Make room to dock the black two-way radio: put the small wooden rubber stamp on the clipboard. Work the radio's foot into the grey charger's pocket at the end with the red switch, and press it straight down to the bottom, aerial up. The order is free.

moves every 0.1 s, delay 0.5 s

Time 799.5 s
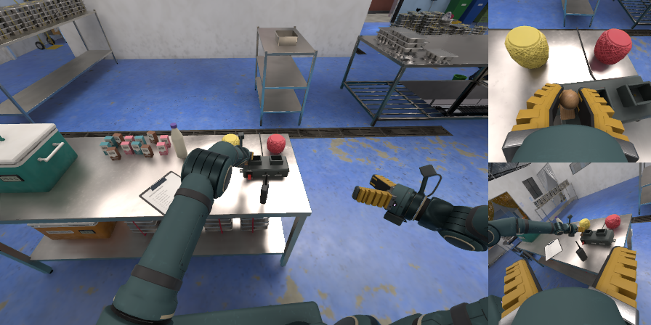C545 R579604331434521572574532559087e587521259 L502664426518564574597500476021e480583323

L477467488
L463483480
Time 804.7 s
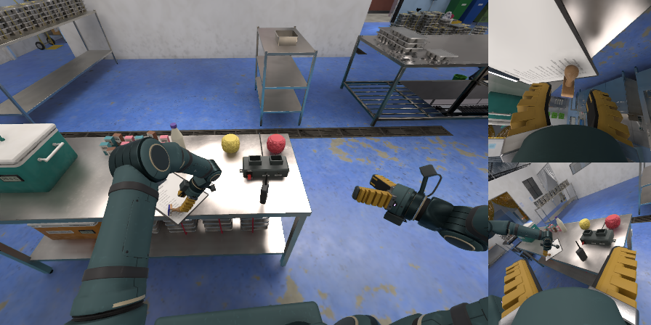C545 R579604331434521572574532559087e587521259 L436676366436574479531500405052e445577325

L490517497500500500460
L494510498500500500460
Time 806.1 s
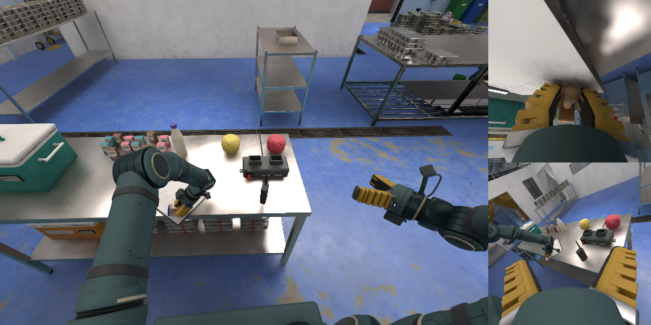C545 R579604331434521572574532559087e587521259 L430687365436574479531500405024e442585326

L499492502511495486500
L499493502511495486500
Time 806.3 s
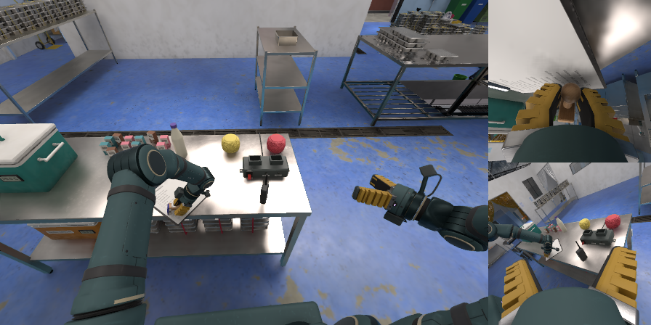C545 R579604331434521572574532559087e587521258 L430684364438576480532501405024e440581325

L499494502512495485500
L498493502512495485500
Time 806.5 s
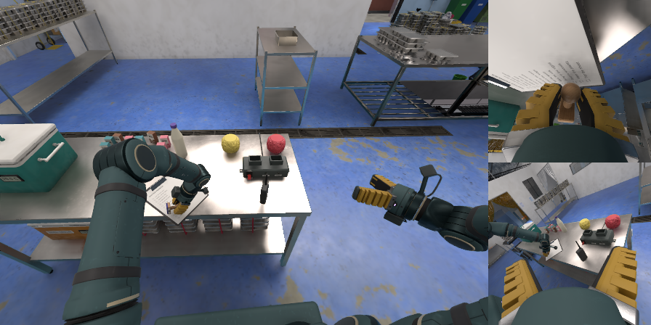C545 R579604331434521572574532559087e587521259 L430682365446583484535505407024e437576323

L497493503511495486500
L497494504511496486500
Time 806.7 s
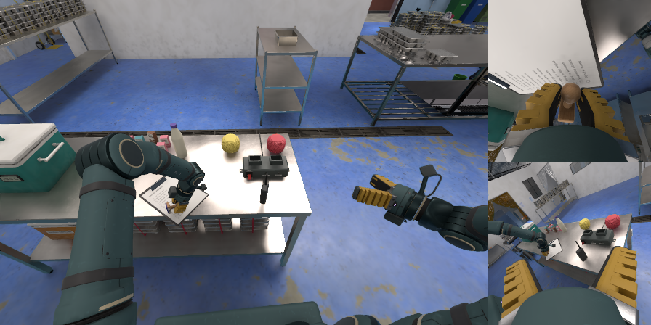C545 R579604331434521572574532559087e587521259 L430680365455589490539509408024e432571320

L497496505512496485500
L497496505512495485500
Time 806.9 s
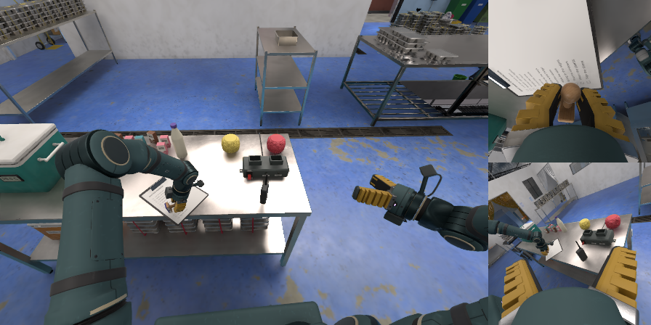C545 R579604331434521572574532559087e587521259 L430678365465594496544512411024e427567318

L496497505512495486500
L496498506512495486500
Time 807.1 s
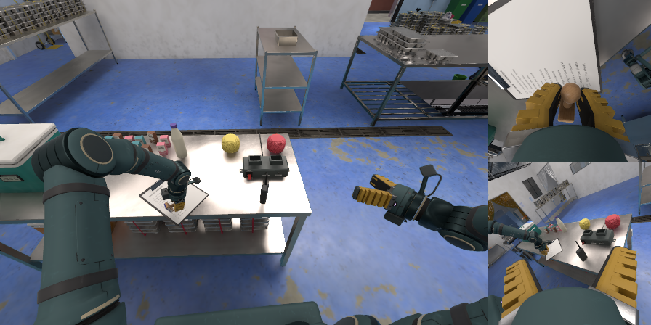C545 R579604331434521572574532559087e587521259 L430677366476597504549515414024e422564314

L496499506512496485500
L495499506512496485500
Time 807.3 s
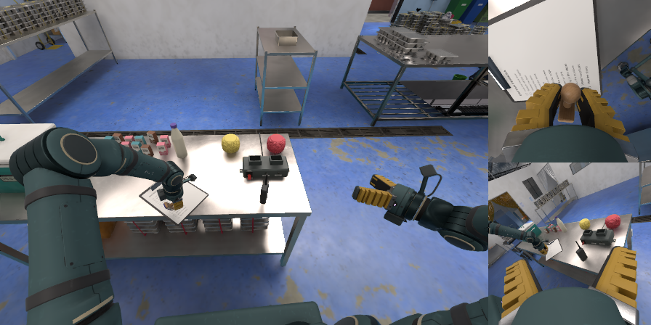C545 R579604331434521572574532559087e587521259 L429675367486598511553517417024e417562311

L495499506512495486500
L496500506511495486500
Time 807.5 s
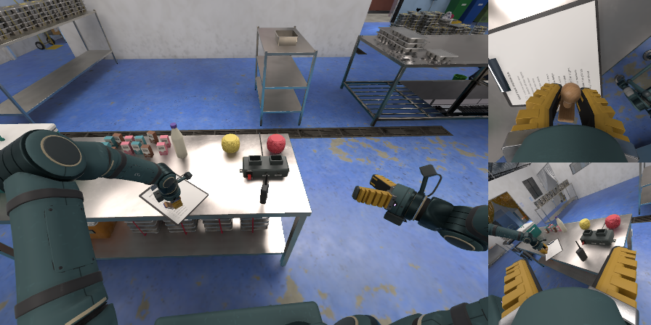C545 R579604331434521572574532559087e587521259 L428675368497598520558518421024e412561308

L497502506511495485500
L496502506512496485500
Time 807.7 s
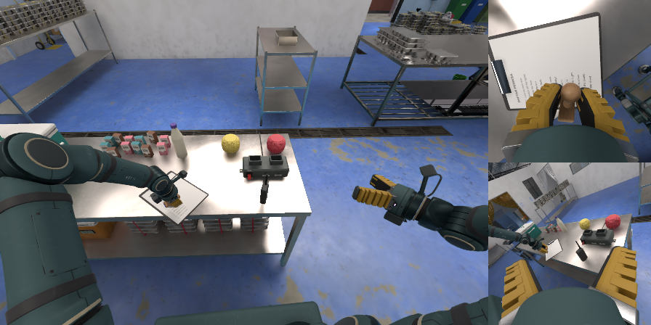C545 R579604331434521572574532559087e587521259 L428674369506596528563519425024e408561305

L496502505512496486500
L496502505512495486500
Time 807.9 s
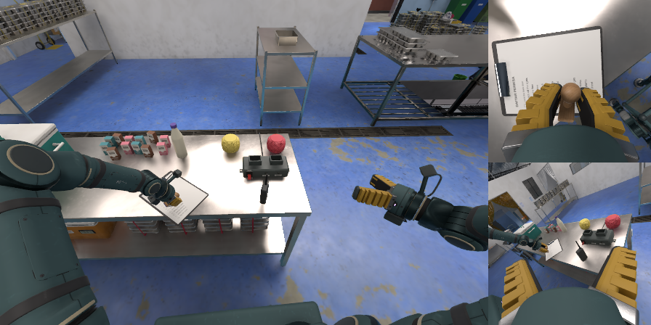C545 R579604331434521572574532559087e587521259 L426674370515591537567518428024e402563302

L496503505512495486500e470540477
L496504505512495485500e469549473
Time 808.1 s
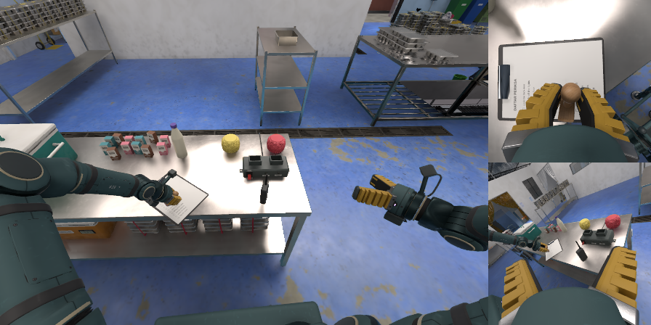C545 R578604331434521572574532559087e587521259 L426674372523586546572517432024e397566300

L495505505512495485500e474552473
L497505505512496486500e482546477
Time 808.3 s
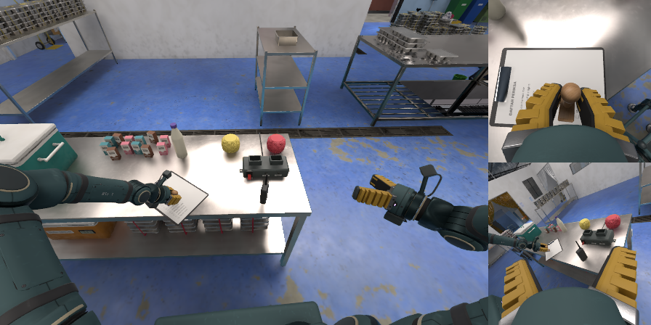C545 R579604331434521572574532559087e587521259 L425674373531579554576514436024e391571296

Re499501498 L497508505510497489500e491537486
L496511505507497492500e497528494
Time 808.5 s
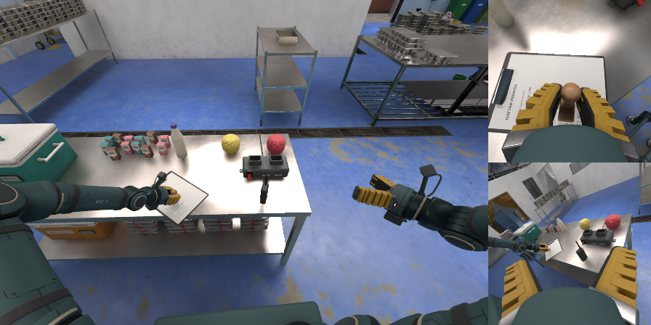C545 R579604331434521572574532559087e587521259 L424675374536570561579511440024e385577292

L496510504503498496500e501517501
L498509503e502509503
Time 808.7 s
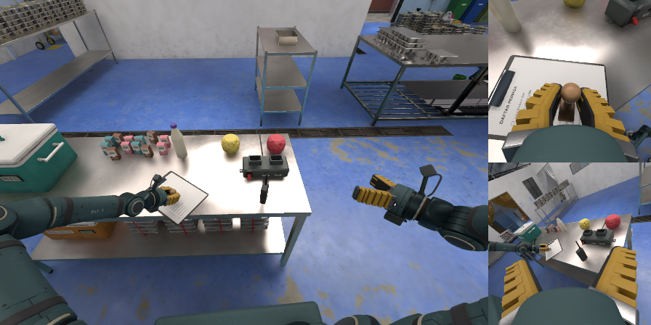C545 R579604331434521572574532559087e587521259 L423676375541560569583508444024e378588286

L500506501500500500500
L500502500
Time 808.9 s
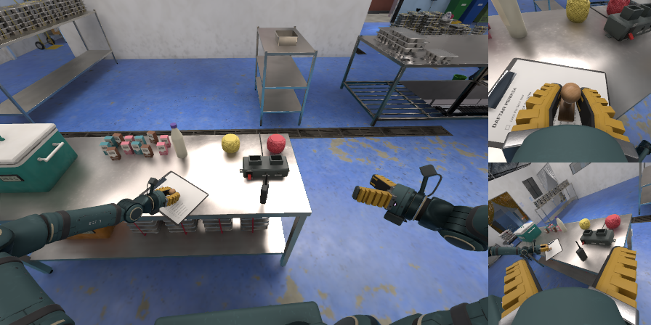C545 R579604331434521572574532559087e587521258 L422676377544549575585504447024e374597281

hold
hold
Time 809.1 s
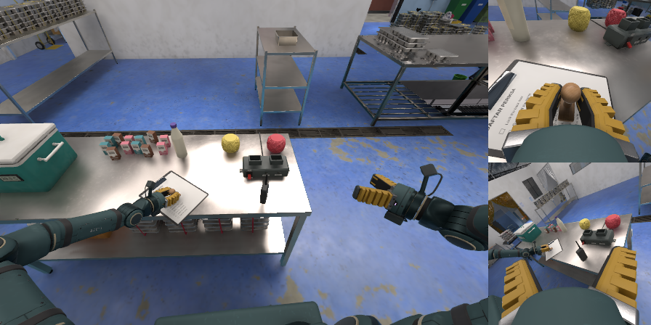C545 R579603331434521572574532559087e587521258 L422679378546542578586501449024e374604280

L500501500500500500526
hold
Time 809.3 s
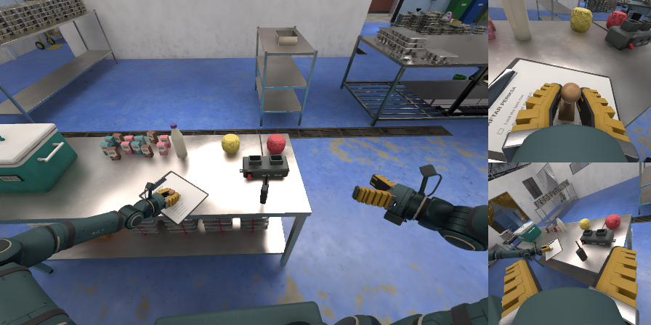C545 R579604331434521572574532559087e587521258 L421681378546541579586500450024e374606280

hold
hold
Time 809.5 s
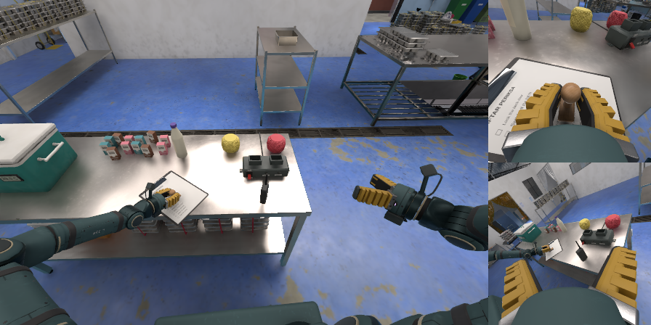C545 R579603331434521572574532559087e587521258 L421681378546541579586500450024e374606280

hold
hold
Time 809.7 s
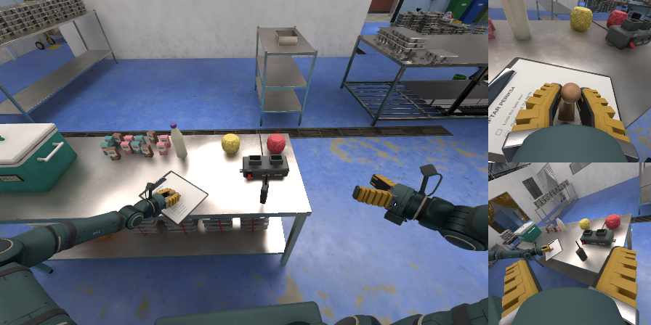C545 R579603331434521572574532559087e587521258 L421681378546541579586500450024e374606280

R495507506500499499482 L495495491
R489515512500498498500 L489490481
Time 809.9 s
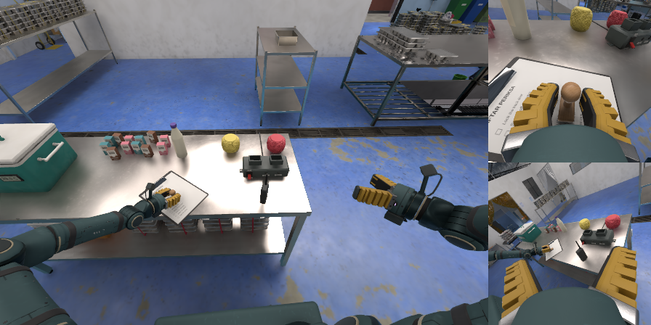C545 R579603331434521572574532559087e587521258 L421681378546541579586500450045e374606280

R483524519500495496500 L483483471
R479531524500491493500 L479478463500500500538
R477534527500489490500 L477475461
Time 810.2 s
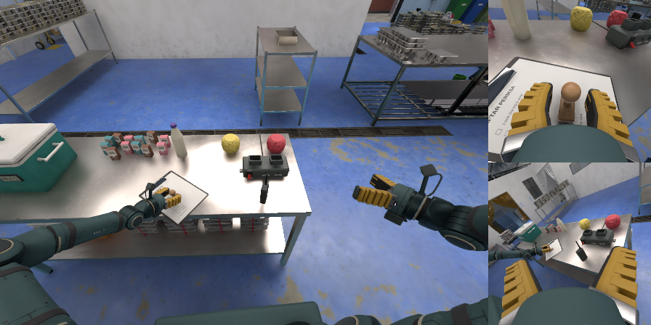C545 R579603331434521572574532559087e587521258 L421681378546541579586500450049e374606280

R476535527500488489500 L479474463
R475535528500488489500 L484478471
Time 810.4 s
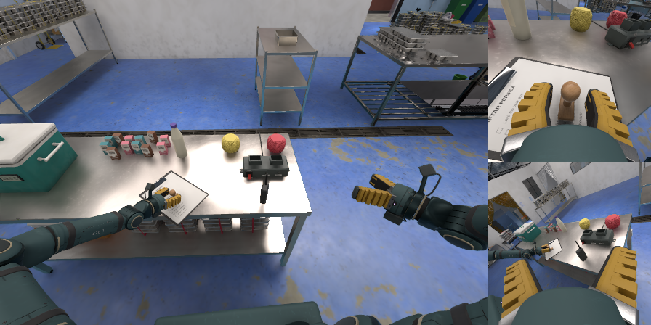C545 R578605332434521572574532559087e588522259 L420680377546541579586500450049e373605279

R475535528500488489500 L489484480500501499500
R475535528500487489500 L495491490
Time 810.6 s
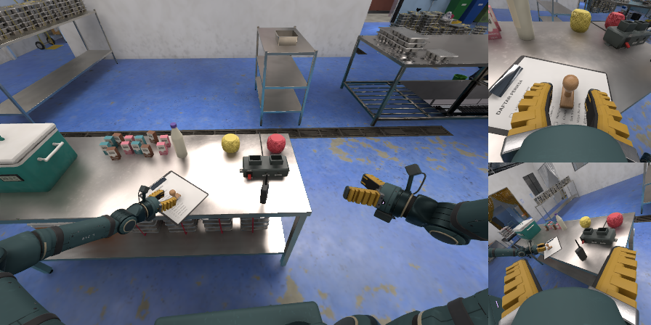C545 R574610336432523570573530562087e591525264 L417677371546541579587501450049e371600274

R475535527500487489500 L498497497
R474535527500488489500
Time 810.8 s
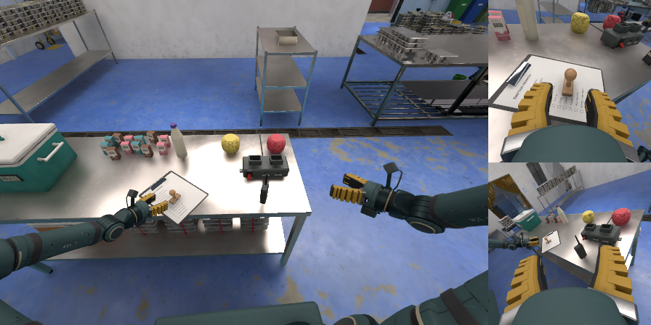C545 R569617342428528564569524568070e595530271 L411671362545541579587501450049e368592267

R474535527500488489500
R474534526501488489500
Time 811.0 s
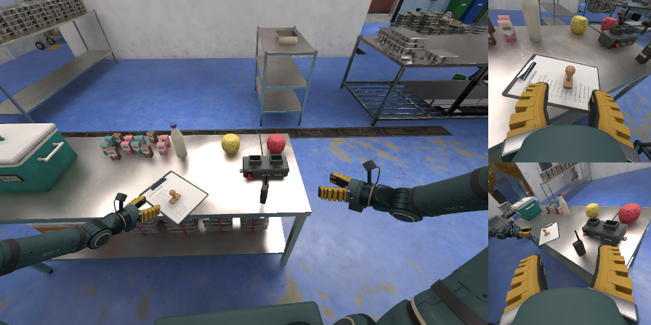C545 R564625348425534557564519574070e598535279 L408666355545541579587501450068e367585261

R473535525501488489500
R472534523500489490500
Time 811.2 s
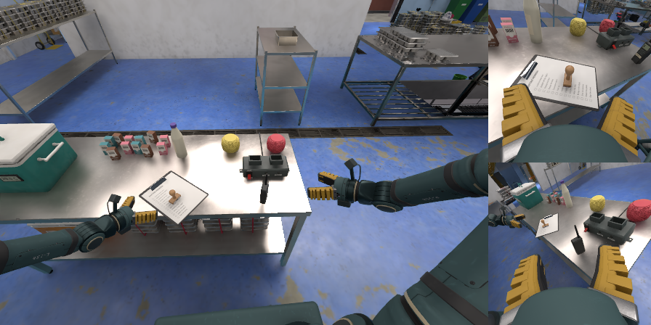C545 R558633354422539549558514581070e598541287 L406664353546541579586500450087e368582260

R472532521500491491500
R478524515500495495500
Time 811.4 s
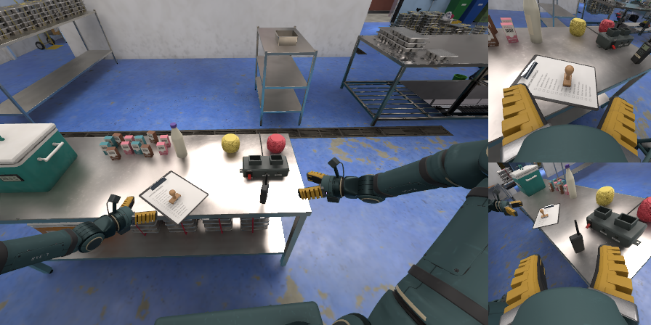C545 R552640360421546541550509586070e597547296 L406664353546541579586500450087e368581260

R483517509500498498500
R492508504
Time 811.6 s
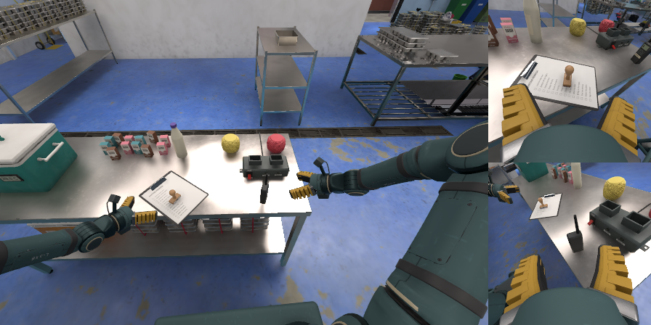C545 R547648366422552534543505590070e594552304 L406664353546541579586500450087e368581260

hold
hold
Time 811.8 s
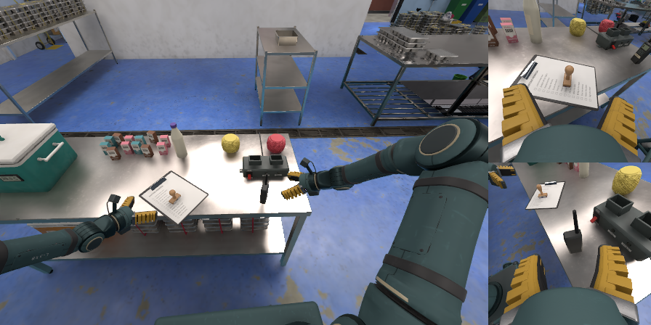C545 R540656371423558527534502594070e589558311 L406664353546541579586500450087e368581260

R500500499
R499501500
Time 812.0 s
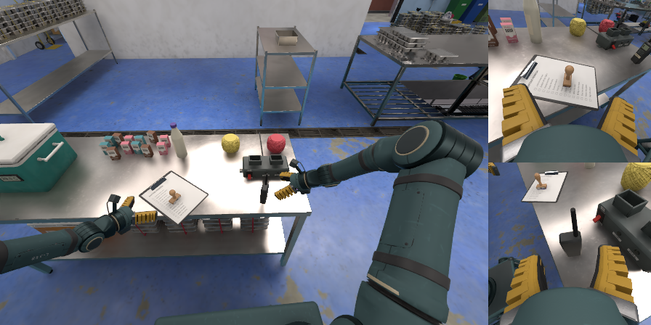C545 R535662375424561523530501595070e585562317 L406664353546541579586500450087e368581260

R492507503
R483514505
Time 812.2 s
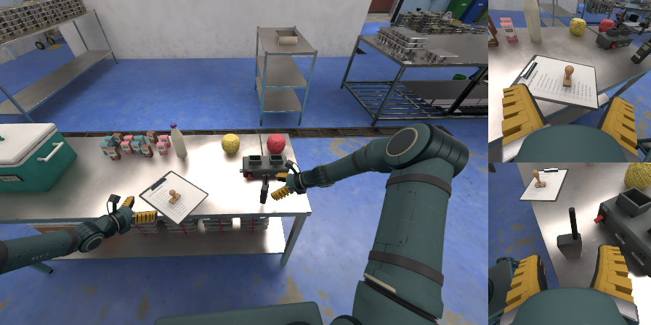C545 R533664376425561523530500595070e584564318 L406664353546541579586500450087e368581260

R477518507
R477518507500500500460
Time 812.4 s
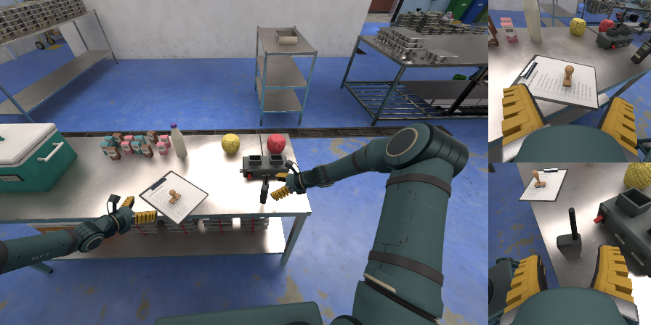C545 R533664376425561523530500595070e584564318 L406664353546541579586500450087e368581260

R482514505500500500460
R490508503501500499460
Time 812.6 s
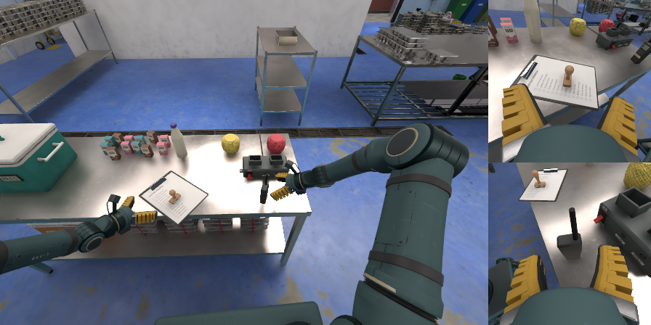C545 R533664376425561524530500595070e584564318 L406664353546541579586500449087e368581260

R496503502
R499501500500501500460
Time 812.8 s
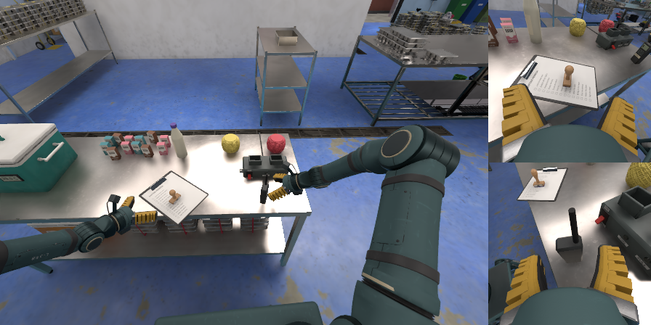C545 R529667377425561523530500595070e583567320 L406664353546541579586500449087e368581260

R500500500500501500460
R500500500500500500490
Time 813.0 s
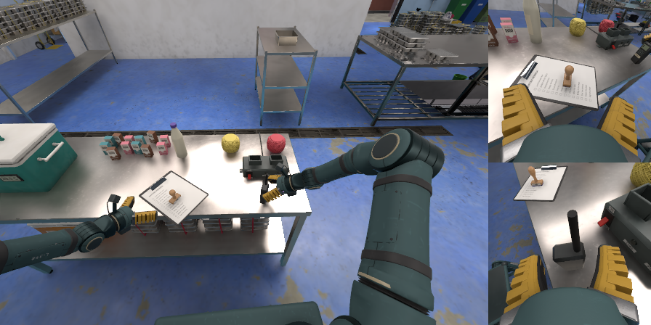C545 R524671379424561523530501595070e580572323 L406664353546541579586500449087e368581260

R500500500500500500490
R500500500500500500490
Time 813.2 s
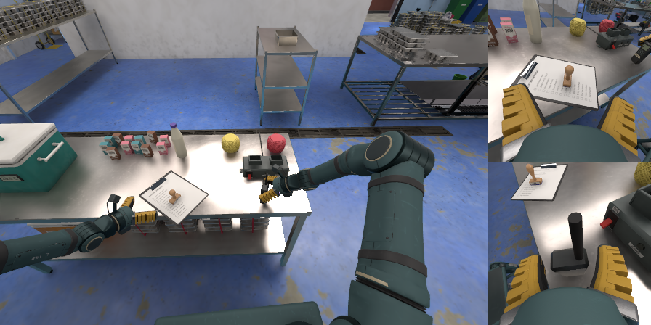C545 R521673379425562524530500595063e579573324 L406664353546541579586500450087e368581260

hold
hold
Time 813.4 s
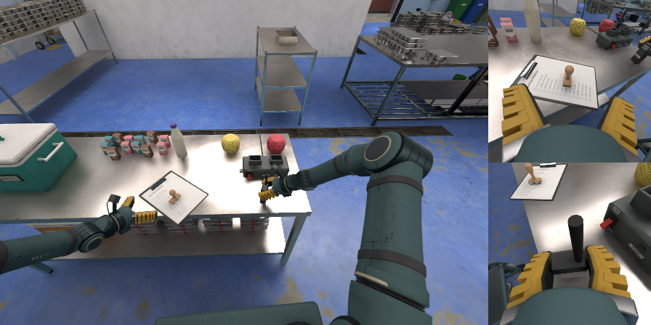C545 R521673380425562524530500595045e579574324 L406664353546541579586500450087e368581260

R500489502
R500475504499501500500
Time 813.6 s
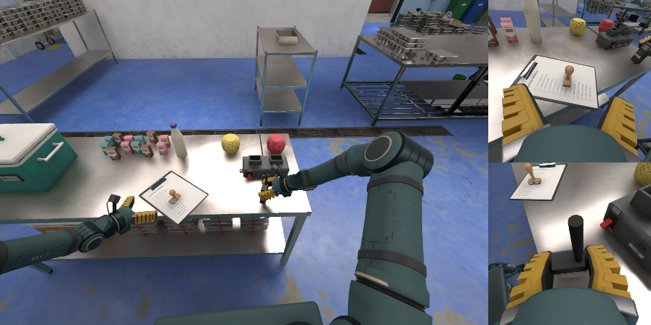C545 R521673380425562524531500595045e579574324 L406664353546541579586500449087e368581260

R499461506497505500500
R498451508495510499500
R498448510494515498500
R498449512494517497500
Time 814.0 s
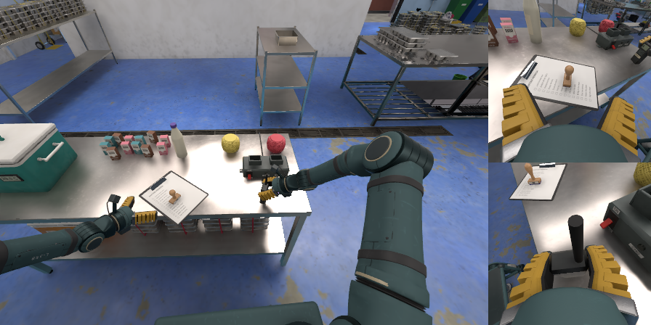C545 R521673380425562524530500595045e579574324 L406664353546541579586500449087e368581260

R498453513495518497500
R498454514496518497500
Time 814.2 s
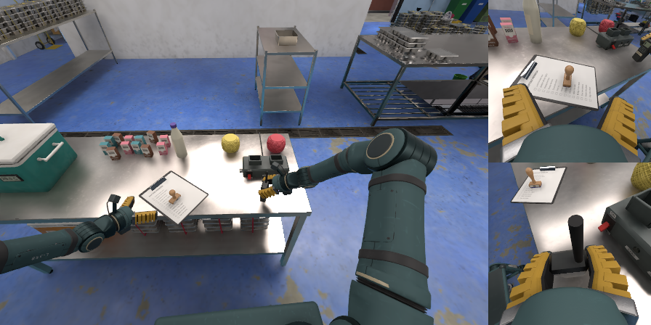C545 R521668380425562524531500595045e578570323 L406664353546541579586500449087e368581260

R498458516498518497500
R497461520500519497500
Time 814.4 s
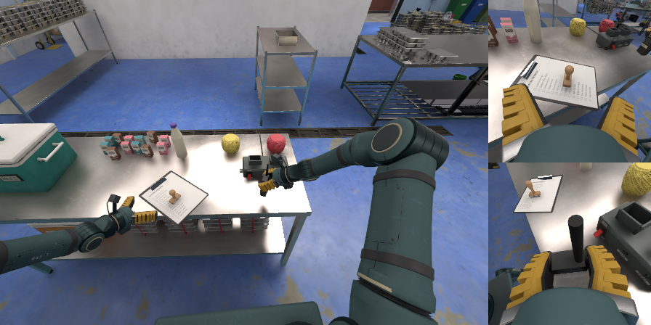C545 R521658382428563527538503592045e576561320 L406664353546541579586500449087e368581260

R496470525501519497500
R495479530501519498500
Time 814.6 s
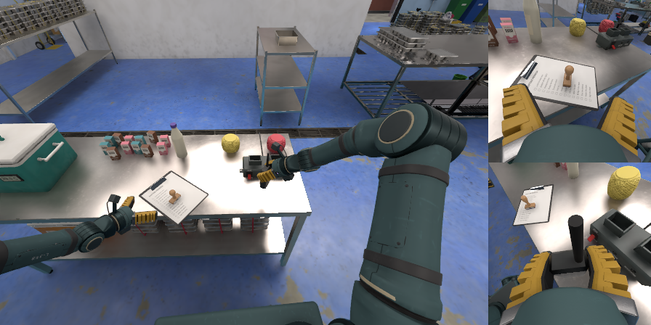C545 R521647385433566533550507587045e573551316 L406664353546541579586500449087e368581260

R494493533502519498500
R493505533504519498500
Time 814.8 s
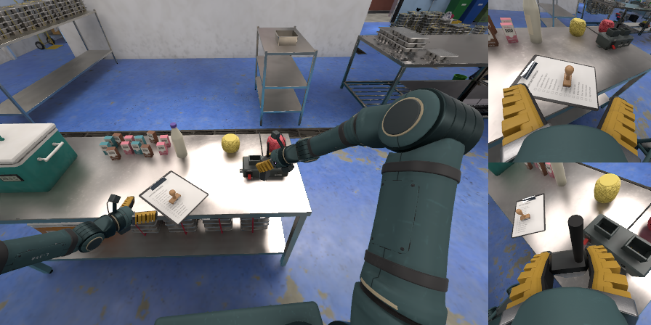C545 R520637388439569540561508579045e568543311 L406664353546541579586500449087e368582260

R494515530505519498500
R496521527504519499500
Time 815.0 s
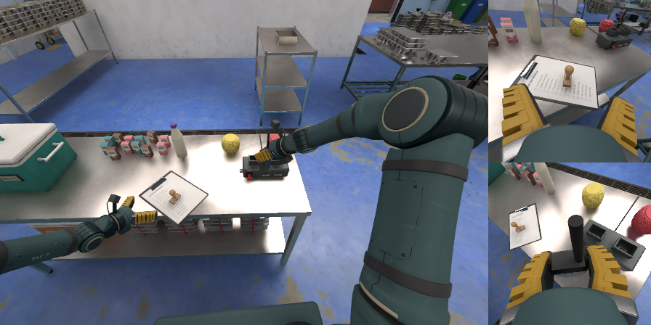C545 R520628392447570548572507569045e563538308 L406664353546541579586500450087e368582260

R497523524504519500500
R497523522505518500500
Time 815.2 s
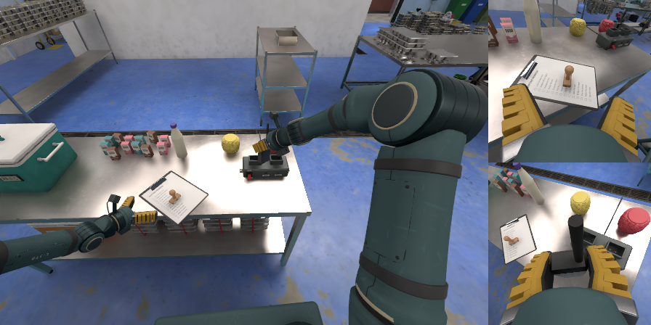C545 R519624398456571555581505559045e557536308 L406664353546541579586500450087e368581260

R496527523506518500500
R496530523505516500500
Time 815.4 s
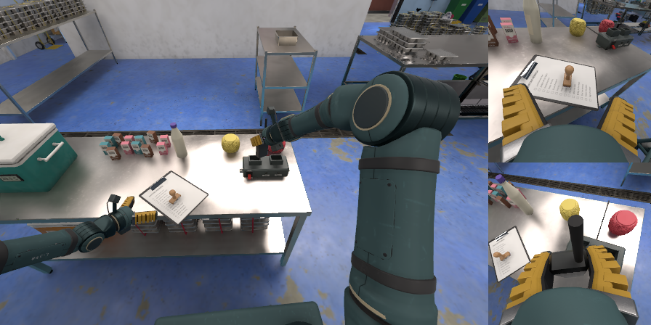C545 R517624405465570563588503547045e553538311 L406664353546541579586500450087e368581260

R496529520503510500500
R497523515
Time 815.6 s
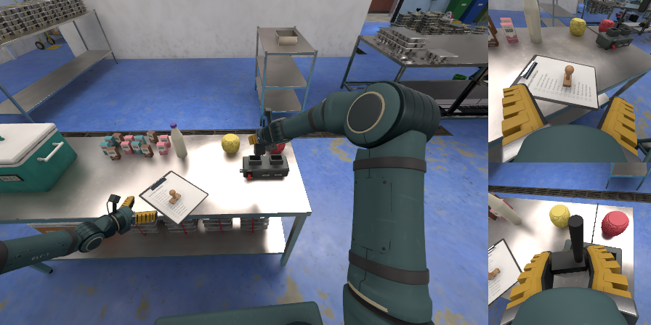C545 R516629411475568569594501533045e556545316 L406664353546541579586500450087e368581260

R499512507
R500504502
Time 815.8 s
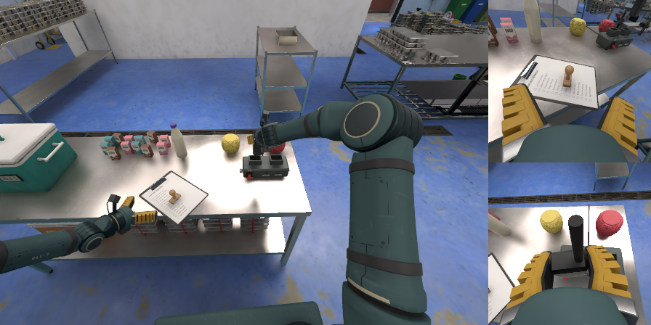C545 R515634416485565574598500520045e557553321 L406664353546541579586500450087e368581260

hold
hold
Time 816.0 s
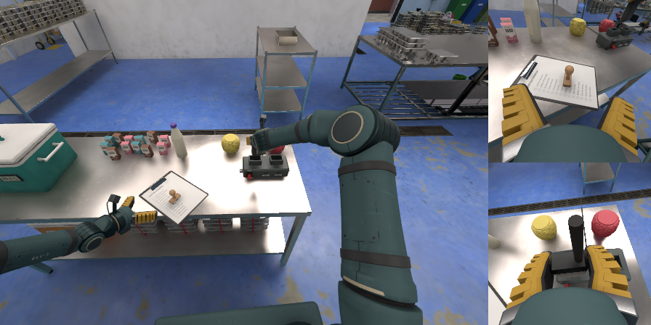C545 R514640421495563578600499508045e555560326 L406664353546541579586500450087e368581260

R500505500
R500510500500500501500
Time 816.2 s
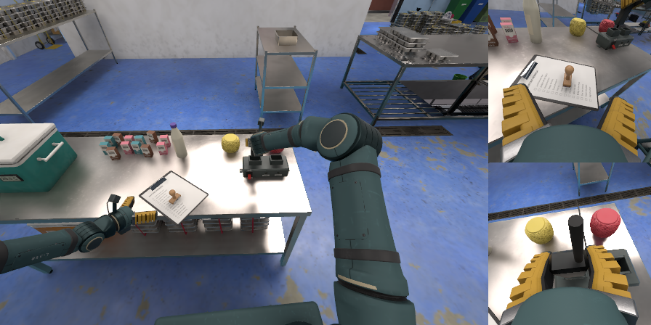C545 R513645425497562579600499504045e553566329 L406664353546541579586500450087e368581260

R501512500
R501511500
